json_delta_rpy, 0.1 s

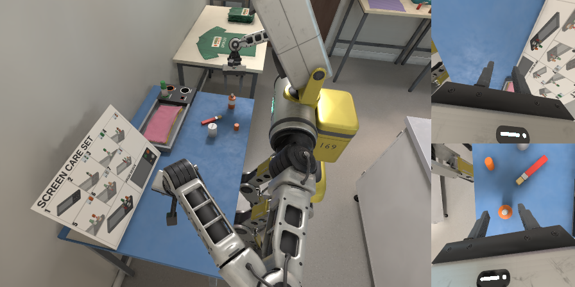R 288 -362 114, -8 46 -88, 98 19 0, 62. L 362 297 209, 29 -20 -93, 95 0 30, 40. Base. Camera 168 583 839, 14 -62 -77, -98 -22 0

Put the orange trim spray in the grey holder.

{"right": {"position": {"x": 0.5, "y": 1.2, "z": -5.0}}}
